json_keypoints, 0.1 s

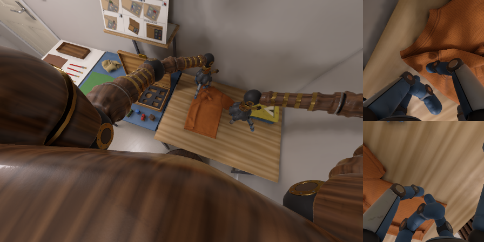R 519 -234 120, 0 -5 -100, -94 34 -2, 7, tips 0 -11 176, 140 0 161, 0 15 179, 26 0 113. L 788 60 41, 0 0 -100, -14 -99 0, 26, tips 0 21 177, -26 0 114, 0 -25 179, -140 0 160. Base. Head 18 69. Camera 92 16 932, 34 12 -93, 31 -95 0
{"right": {"points": [519.4, -228.3, 239.9, 532.0, -238.9, 120.3, 506.9, -229.7, 119.8], "thumb": [0.0, -11.4, 176.5], "index": [140.2, 0.0, 160.8], "middle": [0.2, 15.0, 179.2], "ring": [25.8, 0.0, 113.3]}, "left": {"points": [788.1, 60.1, 160.6, 784.8, 37.4, 40.6, 791.5, 83.3, 40.7], "thumb": [0.0, 21.4, 176.7], "index": [-26.2, 0.0, 113.9], "middle": [-0.2, -24.6, 178.6], "ring": [-140.1, 0.0, 160.4]}, "base": [0.0, 0.0, 0.000], "head": [0.319, 1.197]}

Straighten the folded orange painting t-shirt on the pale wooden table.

{"right": {"points": [519.5, -228.6, 239.8, 532.3, -239.3, 120.2, 506.7, -229.9, 119.7], "thumb": [0.0, -12.2, 177.1], "index": [139.9, 0.0, 160.9], "middle": [0.3, 15.1, 179.2], "ring": [25.8, 0.0, 114.1]}, "left": {"points": [787.7, 51.6, 155.3, 784.5, 28.6, 35.2, 791.3, 75.2, 35.3], "thumb": [0.0, 21.3, 176.7], "index": [-26.2, 0.0, 113.6], "middle": [-0.2, -24.7, 178.6], "ring": [-140.3, 0.0, 160.3]}, "base": [0.0, -0.1, 0.000]}
